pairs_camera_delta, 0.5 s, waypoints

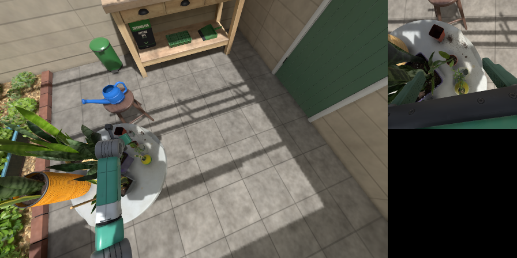R -385 59 703, -29 -9 95, 82 -53 21, 110. Camera 1522, 0 -36 -93

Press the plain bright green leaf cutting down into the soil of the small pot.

position x=-1 y=+0 z=+12 rotation rx=+0.0 ry=+0.0 rz=+0.0
